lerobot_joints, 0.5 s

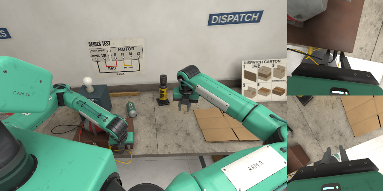R joints 93 56 -84 107 -93 92 -131, 595 -296 220, 17 1 -99, 3 -100 0, 28. L joints 84 12 -101 120 66 -92 128, 418 -21 57, 25 8 -96, 31 -95 0, 33. Torso joints 557. Base. Camera -12 -292 720, 78 26 -57, 28 -96 -6
{"right_j1.pos": 93.5, "right_j2.pos": 55.7, "right_j3.pos": -83.7, "right_j4.pos": 106.6, "right_j5.pos": -93.0, "right_j6.pos": 91.6, "right_j7.pos": -130.8, "right_grip.pos": 26, "left_j1.pos": 83.9, "left_j2.pos": 12.5, "left_j3.pos": -100.8, "left_j4.pos": 120.1, "left_j5.pos": 66.2, "left_j6.pos": -91.7, "left_j7.pos": 127.9, "left_grip.pos": 30, "t1.pos": 556.6, "forward.pos": 0.0, "left.pos": 0.0, "turn_left.pos": 0.0}

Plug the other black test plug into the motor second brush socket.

{"right_j1.pos": 93.5, "right_j2.pos": 55.7, "right_j3.pos": -83.7, "right_j4.pos": 106.7, "right_j5.pos": -93.0, "right_j6.pos": 91.6, "right_j7.pos": -130.8, "right_grip.pos": 26, "left_j1.pos": 85.7, "left_j2.pos": 11.7, "left_j3.pos": -98.0, "left_j4.pos": 121.2, "left_j5.pos": 69.5, "left_j6.pos": -94.0, "left_j7.pos": 128.7, "left_grip.pos": 30, "t1.pos": 556.6, "forward.pos": 0.0, "left.pos": 0.0, "turn_left.pos": 0.0}
